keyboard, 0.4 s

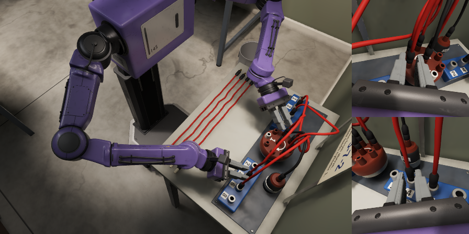R 193 773 233, 89 42 -16, -18 0 -98, 21. L 350 733 388, 38 43 -82, -91 0 -42, 21. Base. Camera 867, -4 86 51, 100 4 0

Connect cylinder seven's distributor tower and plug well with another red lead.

R> a65 r19 w12 i1 q7 j10 L> a21 r15 w70 i10 e7 j3
